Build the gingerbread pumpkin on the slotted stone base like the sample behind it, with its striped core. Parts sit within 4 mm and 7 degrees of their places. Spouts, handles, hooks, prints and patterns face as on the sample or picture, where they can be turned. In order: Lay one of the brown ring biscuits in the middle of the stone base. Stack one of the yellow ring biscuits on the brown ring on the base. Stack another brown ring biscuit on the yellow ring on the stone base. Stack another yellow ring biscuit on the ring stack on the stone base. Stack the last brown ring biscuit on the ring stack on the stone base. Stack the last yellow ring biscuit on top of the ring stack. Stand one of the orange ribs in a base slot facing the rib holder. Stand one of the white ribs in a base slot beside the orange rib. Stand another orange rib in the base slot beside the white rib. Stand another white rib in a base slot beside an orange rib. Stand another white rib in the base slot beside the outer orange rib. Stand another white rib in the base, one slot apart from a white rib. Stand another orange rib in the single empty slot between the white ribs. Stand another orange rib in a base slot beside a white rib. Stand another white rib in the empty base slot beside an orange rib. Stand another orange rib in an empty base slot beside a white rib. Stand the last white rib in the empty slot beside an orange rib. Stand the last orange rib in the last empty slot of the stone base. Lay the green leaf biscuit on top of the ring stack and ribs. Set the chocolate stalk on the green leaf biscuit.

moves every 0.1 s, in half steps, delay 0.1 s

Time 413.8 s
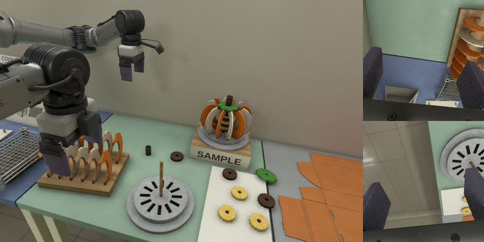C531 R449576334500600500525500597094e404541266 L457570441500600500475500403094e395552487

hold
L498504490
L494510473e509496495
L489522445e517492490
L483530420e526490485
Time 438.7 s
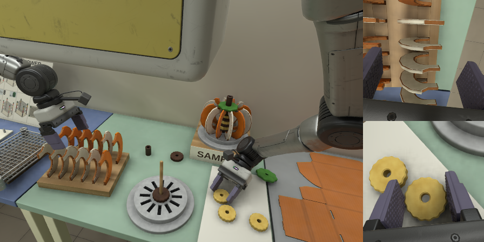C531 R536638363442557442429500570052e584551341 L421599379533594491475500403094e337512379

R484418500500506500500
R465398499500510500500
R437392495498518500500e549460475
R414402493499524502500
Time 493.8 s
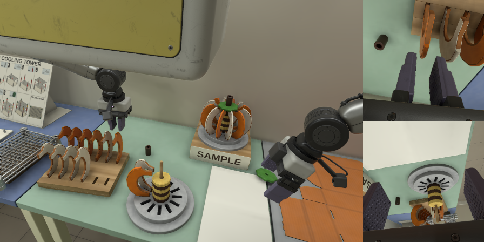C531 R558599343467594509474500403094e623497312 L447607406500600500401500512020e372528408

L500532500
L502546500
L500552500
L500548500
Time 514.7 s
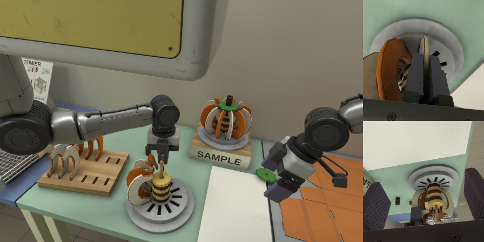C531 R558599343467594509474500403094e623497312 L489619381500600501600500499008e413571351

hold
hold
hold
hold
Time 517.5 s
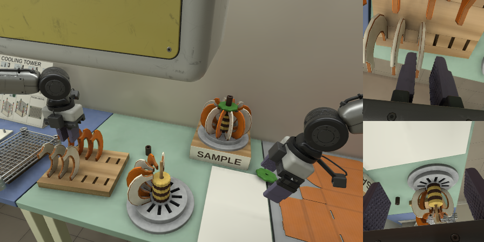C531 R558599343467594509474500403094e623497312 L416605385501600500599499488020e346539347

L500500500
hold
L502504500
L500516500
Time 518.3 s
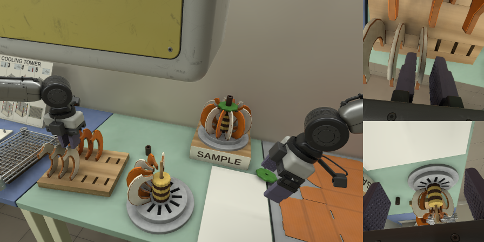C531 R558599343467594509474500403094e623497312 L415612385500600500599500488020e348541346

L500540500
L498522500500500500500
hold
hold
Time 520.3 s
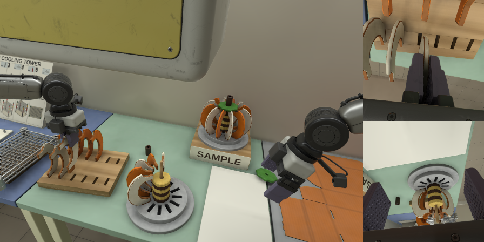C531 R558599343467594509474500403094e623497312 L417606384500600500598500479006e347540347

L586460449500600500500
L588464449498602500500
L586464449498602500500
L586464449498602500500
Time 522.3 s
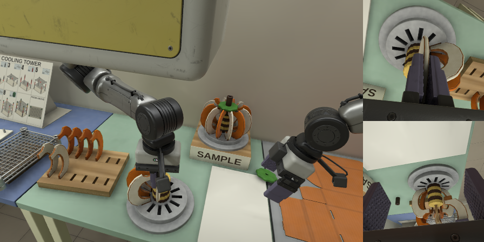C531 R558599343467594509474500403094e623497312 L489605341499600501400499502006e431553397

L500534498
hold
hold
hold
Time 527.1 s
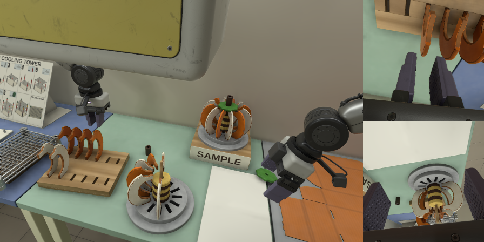C531 R558599343467594509474500403094e623497312 L428606409500600499401500512020e364509414

L500500502502500500500
L500500500e503496505
Le503494505
L500500500
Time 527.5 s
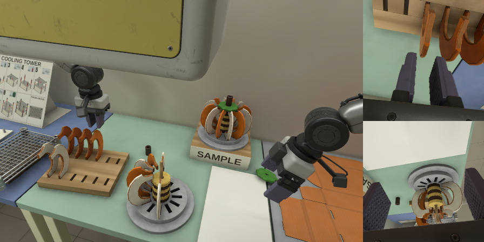C531 R558599343467594509474500403094e623497312 L428607409500600500401500512020e365509414

L500502500
L500516500
L500532500
L502546500
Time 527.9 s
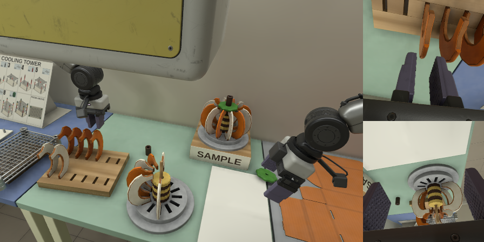C531 R558599343467594509474500403094e623497312 L428608409500600500401500512020e365509414

L502552500
L502548500500502500500
L500538500
L500522500
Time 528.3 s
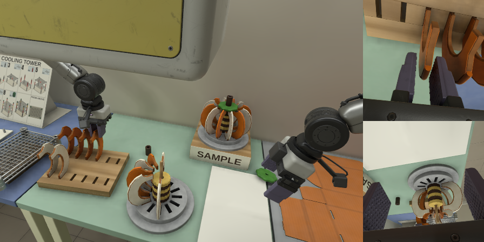C531 R558599343467594509474500403094e623497312 L428618409500600500401500513020e370516414

hold
hold
L500498502500500500480
hold
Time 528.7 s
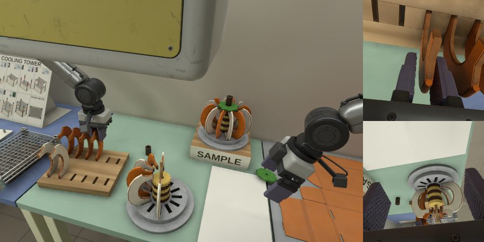C531 R558599343467594509474500403094e623497312 L428620409500600500401500513020e370517414

hold
hold
hold
hold
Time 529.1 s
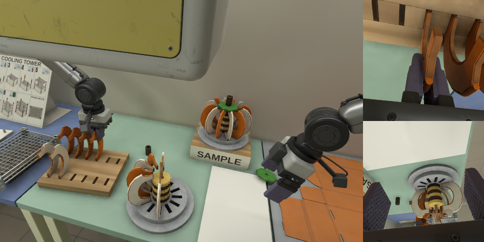C531 R558599343467594509474500403094e623497312 L428620409500600500401500513007e370517414

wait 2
L500480500
L500454500
L500418500500498500500
L504398493500492500500
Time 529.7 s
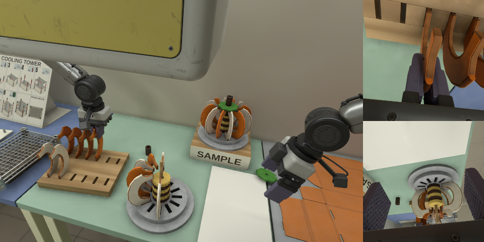C531 R558599343467594509474500403094e623497312 L428614409500600500401500513006e366512414

L523400469500464500500
L544420444498434500500
L558444426498414500500
L562460420500404500500
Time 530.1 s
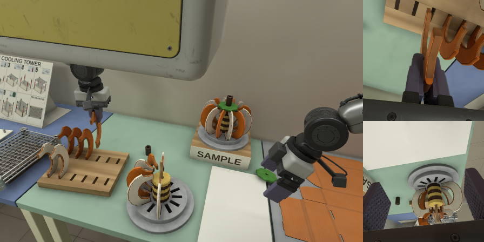C531 R558599343467594509474500403094e623497312 L432597403500600500401500489006e363509413

L563468416500402500500e542566496
L565468415500402500500
L566468417500400500500
L564468418500400500500
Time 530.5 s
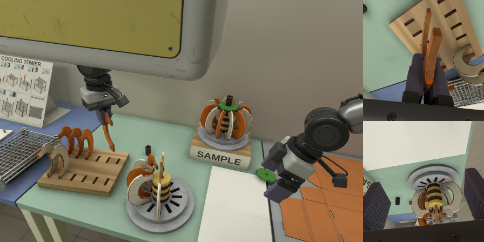C531 R558599343467594509474500403094e623497312 L447588385500600500436500423006e374526411

L563468416500400498500
L564468418500400498500
L564468418500400500500
L564468418500400500500e597586444
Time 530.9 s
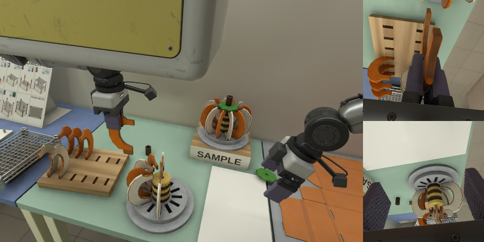C531 R558599343467594509474500403094e623497312 L458582370500600500492500400006e384541405

L564472418500400500500e611562464
L562482420500402500500e614542479
L558516426500408500500e599528483
L551556433498418500500e575516487
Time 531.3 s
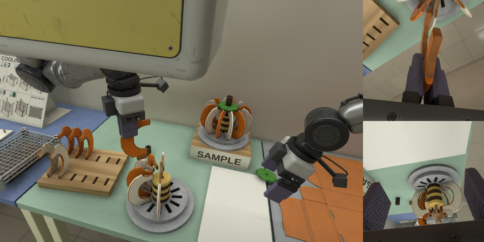C531 R558599343467594509474500403094e623497312 L471577353500600500558500418006e406555396

L534594456498446500500e535506493
L515616480500472500500e497508488
L502624493500490498500e475510484
L498620499
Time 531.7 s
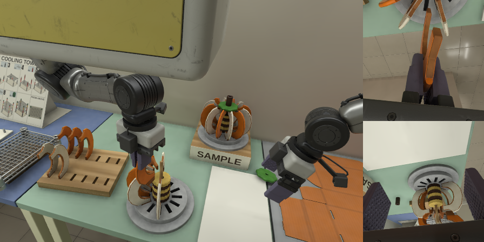C531 R558599343467594509474500403094e623497312 L479596343499600501586501449006e414558392

L497592503e475512475
L497564503e482510478
L499532502e491506488
L499512502
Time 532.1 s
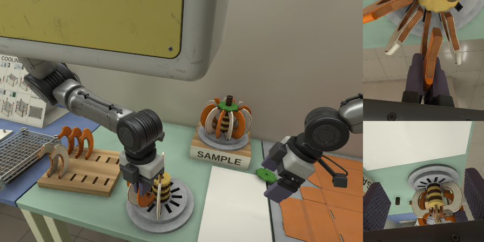C531 R558599343467594509474500403094e623497312 L479612343500600500586500449006e411560388

hold
hold
L500506500
L500514500
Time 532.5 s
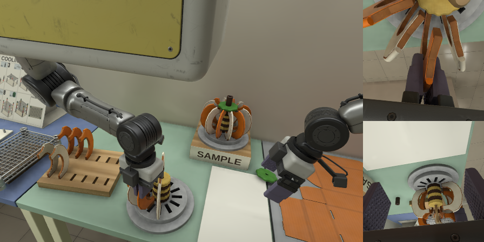C531 R558599343467594509474500403094e623497312 L479614343500600500586500449006e410560388

L500518500
L500518500
L500518500
L500518500
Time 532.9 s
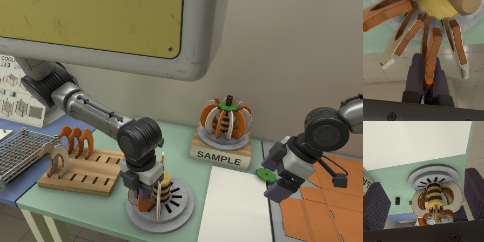C531 R558599343467594509474500403094e623497312 L479617343500600500586500449006e410561387

L500510500500500502500
L500504500
hold
hold
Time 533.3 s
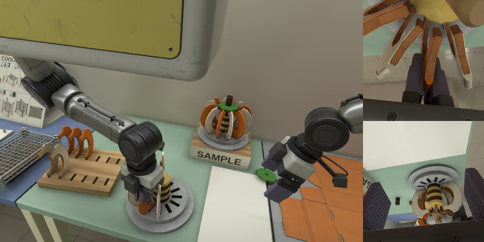C531 R558599343467594509474500403094e623497312 L479619343500600500586500449006e410561386

L498500500500500500510
L498500500500500500508
hold
hold
hold
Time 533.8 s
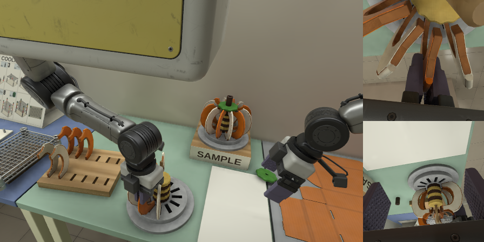C531 R558599343467594509474500403094e623497312 L479619343500600500586500449011e410561387

hold
hold
hold
L502496500
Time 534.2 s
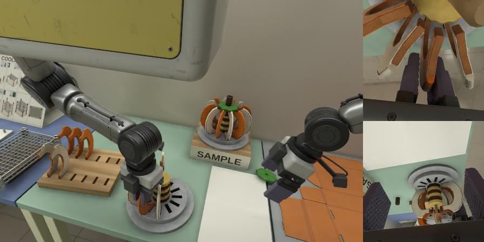C531 R558599343467594509474500403094e623497312 L479619343500600500586500449014e410561387

L502480500
L500456500
L498424500e505490519
L493404506500498500500e504486526
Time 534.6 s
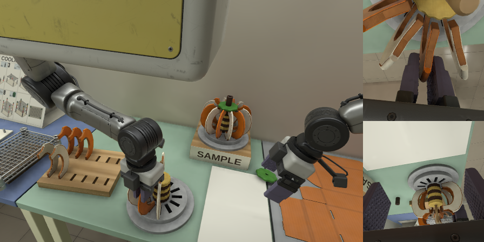C531 R558599343467594509474500403094e623497312 L479613343500600500586500449014e410560388

L471418534500494500500
L442452564500488502506
L421482588500484502500
L416500593500484500500e388440539
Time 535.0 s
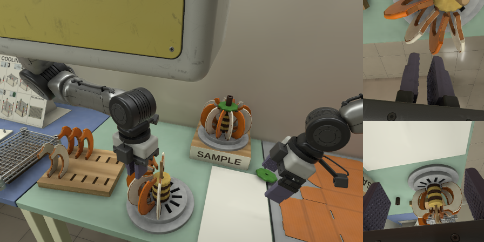C531 R558599343467594509474500403094e623497312 L473600349500600500588500453014e404556394

L415506596500484500500e387432533
L414508594500484500500e390430524
L414508594500482500500e394428512
L414506594500482500500e401426507
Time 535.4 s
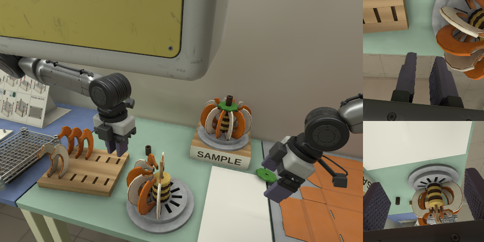C531 R558599343467594509474500403094e623497312 L456600369500600500593500463020e381543400

L414506594500484500500e409424500
L414508594500484500500
L415508596502482500500
L416506593502482500500
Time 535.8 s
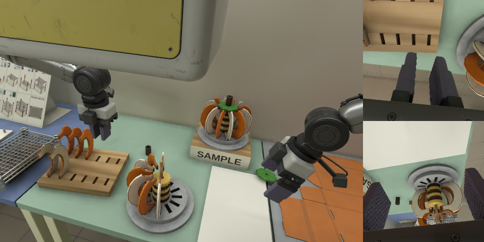C531 R558599343467594509474500403094e623497312 L436602390500600499597500476020e359525399

L420506590500484502500
L426508583500486502500
L448518556500490500500
L472526530e496492501
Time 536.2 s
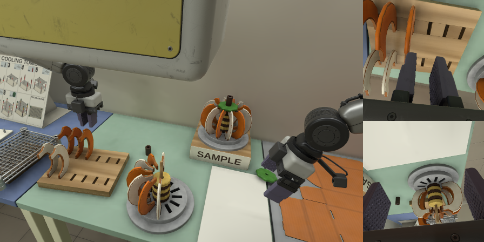C531 R558599343467594509474500403094e623497312 L422603406500600500599500486020e351517397

L492522508500498500500
hold
hold
hold
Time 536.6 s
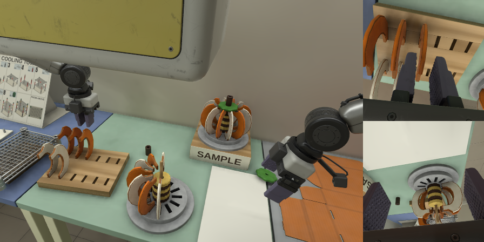C531 R558599343467594509474500403094e623497312 L418607410500600500599500489020e351516397

L502514500
L502532500500502500500
L501548498
L500552498
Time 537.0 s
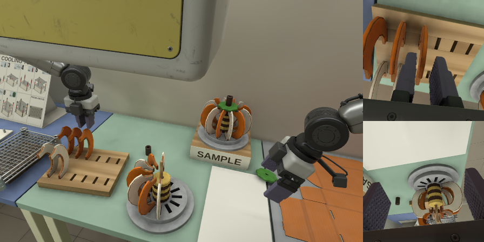C531 R558599343467594509474500403094e623497312 L419609410500600500599500488020e352518398

L500548500
L500538500500502500500
L500522500
hold
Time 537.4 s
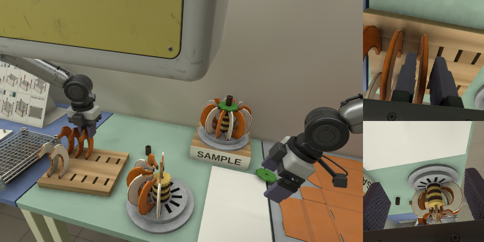C531 R558599343467594509474500403094e623497312 L419620410500600500599500487020e356523397

hold
L500498500500500500480
hold
hold
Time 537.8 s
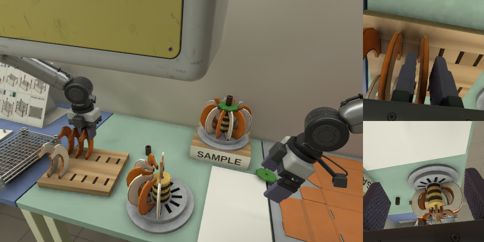C531 R558599343467594509474500403094e623497312 L419620410500600500599500487020e355523397

hold
hold
hold
hold
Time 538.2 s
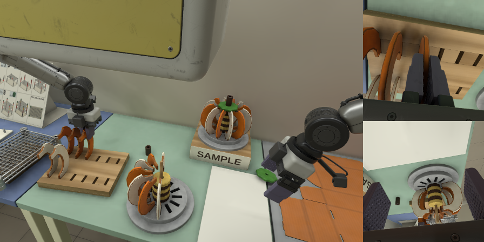C531 R558599343467594509474500403094e623497312 L418620410500600500599500487006e355523397

hold
L500478500
L500450500
L502414501e474456502
L512394497e475448506
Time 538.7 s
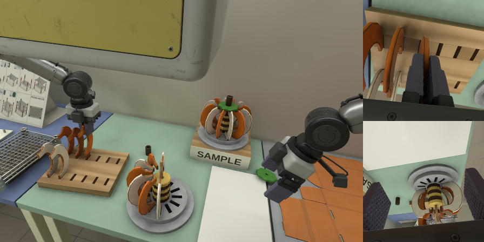C531 R558599343467594509474500403094e623497312 L419611410500600500599500487006e352518397

L546396484500506500500
L578416468500512500500
L609436456500516500500
L616448454500516500500
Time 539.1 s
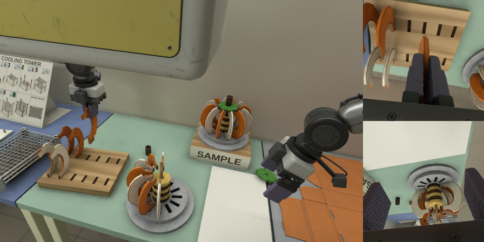C531 R558599343467594509474500403094e623497312 L429594406500600500598500482006e353515400

L620454453500516500500e597546556
L618454454498518500500e609542557
L619454456498518500500e620540552
L618454454500518498500e629538544
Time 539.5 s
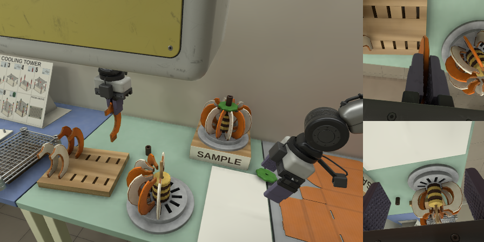C531 R558599343467594509474500403094e623497312 L453584396499600500595501470006e371524411

L618454454500516500500e637532537
L618456454500516500500e644526530
L620462453500516500500e647522519
L618480454500518498500e642518505
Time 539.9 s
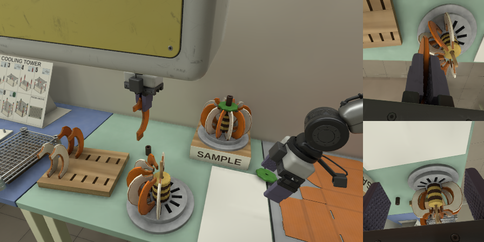C531 R558599343467594509474500403094e623497312 L481574386500600500591501458006e407532419

L605522457500516500500
L586566466500512500500
L552606479
L522626490500504498500
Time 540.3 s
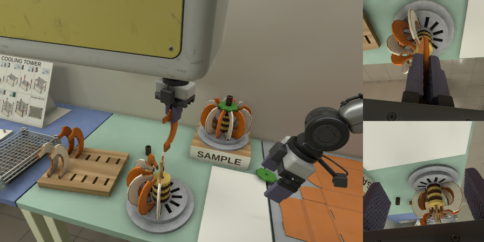C531 R558599343467594509474500403094e623497312 L498582379499600500587501450006e424536417

L501634498e493540465
L498626500
L497598503
L496568501
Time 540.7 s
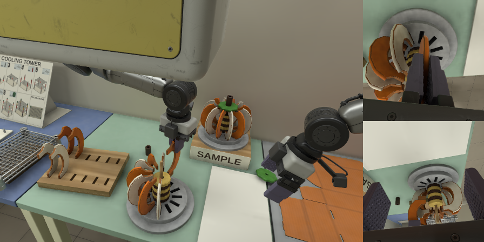C531 R558599343467594509474500403094e623497312 L500607378500600500586500449006e425544409

L496534501
hold
hold
hold
L500500500
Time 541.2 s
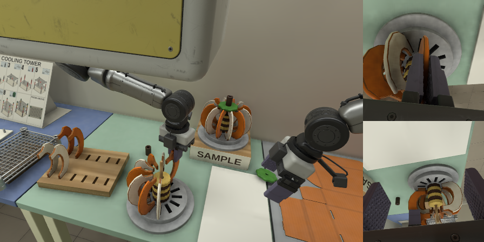C531 R558599343467594509474500403094e623497312 L499614378500600500586500449006e425547406

hold
L500506500
L500514500
L500520500
L500520500
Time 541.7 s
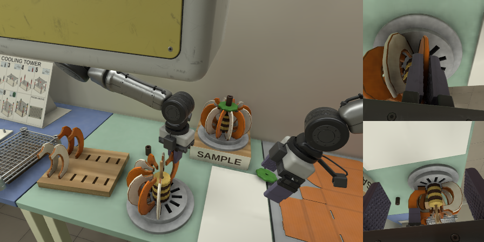C531 R558599343467594509474500403094e623497312 L499615378500600500586500449006e425548406

L500518500
L500516500
L500510500
hold
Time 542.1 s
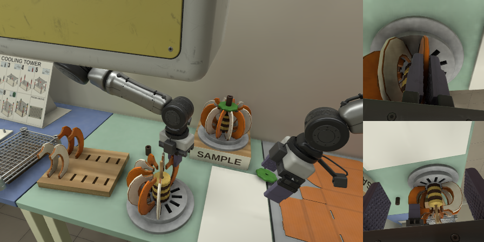C531 R558599343467594509474500403094e623497312 L499619378500600500586500449006e425549404

hold
hold
L500500500500500500510
L500500500500500500508
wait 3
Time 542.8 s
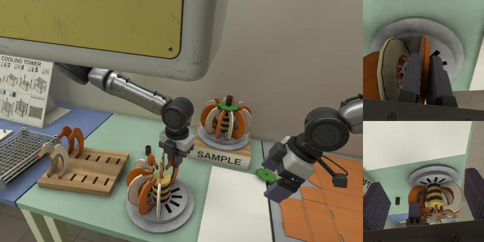C531 R558599343467594509474500403094e623497312 L499619378500600500586500449015e425549404

hold
hold
hold
hold
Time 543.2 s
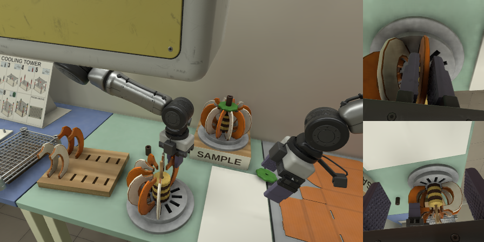C531 R558599343467594509474500403094e623497312 L499619378500600500586500449014e425549404

hold
hold
hold
L500480500e501490512
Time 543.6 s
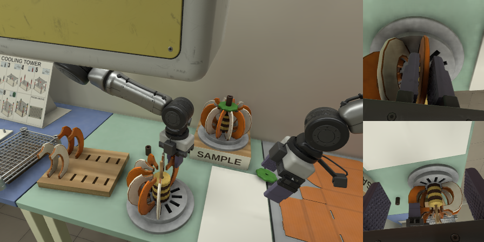C531 R558599343467594509474500403094e623497312 L499619378500600500586500449014e425549404

L498454500e499482521
L498418500e495474528
L490400501500498502500e487470532
L452420504500494500500e454474528
